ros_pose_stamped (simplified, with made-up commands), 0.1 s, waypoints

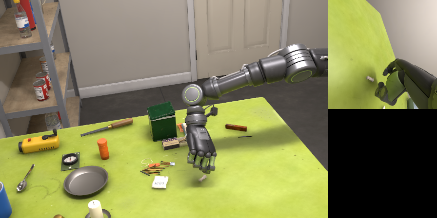R 551 -459 44, 31 -19 -93, 50 87 -1, 13, tips 18 31 98, 20 70 98, 6 50 71, -12 46 64, -26 44 58. Camera 1298 19 764, -68 -54 -50, -58 81 -9
pose: {position: {x: 0.5515, y: -0.4588, z: 0.0438}, orientation: {x: 0.255, y: 0.950, z: -0.050, w: 0.176}}
gripper: {position: 0.0131}
thumb: {thumb_x: 0.0184, thumb_y: 0.0306, thumb_z: 0.0976}
index: {index_x: 0.0203, index_y: 0.0700, index_z: 0.0977}
middle: {middle_x: 0.0065, middle_y: 0.0498, middle_z: 0.0706}
ring: {ring_x: -0.0123, ring_y: 0.0461, ring_z: 0.0637}
little: {little_x: -0.0261, little_y: 0.0440, little_z: 0.0583}

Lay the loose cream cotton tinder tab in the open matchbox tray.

pose: {position: {x: 0.5482, y: -0.4583, z: 0.0296}, orientation: {x: 0.260, y: 0.949, z: -0.046, w: 0.175}}
gripper: {position: 0.0133}
thumb: {thumb_x: 0.0188, thumb_y: 0.0308, thumb_z: 0.0971}
index: {index_x: 0.0202, index_y: 0.0702, index_z: 0.0977}
middle: {middle_x: 0.0063, middle_y: 0.0500, middle_z: 0.0698}
ring: {ring_x: -0.0123, ring_y: 0.0461, ring_z: 0.0642}
little: {little_x: -0.0252, little_y: 0.0439, little_z: 0.0582}
